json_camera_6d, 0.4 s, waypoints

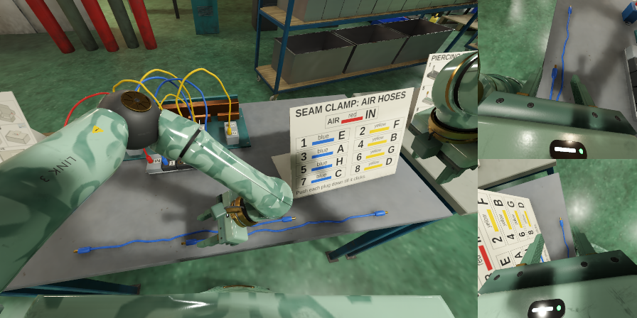R 398 13 378, 45 51 73, 13 77 -62, 56. L -91 182 466, -76 48 43, -14 -77 62, 56. Base. Head 0 52. Camera 572, 0 -62 -78
{"right": {"position": [0.398, 0.013, 0.378], "rotation": [0.884, -0.376, -0.279, 0.133, 0.773, -0.621], "gripper": 0.056}, "left": {"position": [-0.091, 0.182, 0.466], "rotation": [-0.632, -0.416, -0.654, -0.136, -0.772, 0.621], "gripper": 0.056}, "base": [0.000, 0.000, 0.000], "head": [0.001, 0.901]}

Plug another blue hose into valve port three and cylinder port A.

{"right": {"position": [0.401, 0.106, 0.492], "rotation": [0.652, -0.533, -0.539, 0.140, 0.783, -0.606], "gripper": 0.056}, "left": {"position": [-0.091, 0.205, 0.494], "rotation": [-0.575, -0.454, -0.681, -0.116, -0.779, 0.617], "gripper": 0.056}, "base": [0.000, 0.000, 0.000], "head": [0.000, 0.900]}
